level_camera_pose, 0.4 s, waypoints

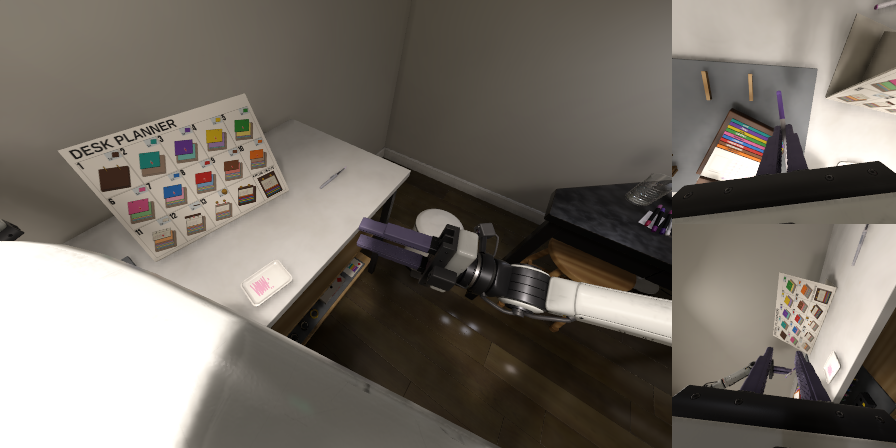R 55 345 250, -91 0 41, 0 100 0, 40. L -526 431 178, 22 97 2, 45 -12 89, 8. Base. Head 24 52. Camera 1345, 0 78 62, 100 0 0
R514586313409500541500600500040 L368608295522597502545488589008 B500500500 E500500

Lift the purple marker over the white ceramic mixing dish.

L390608305545588513573455551000
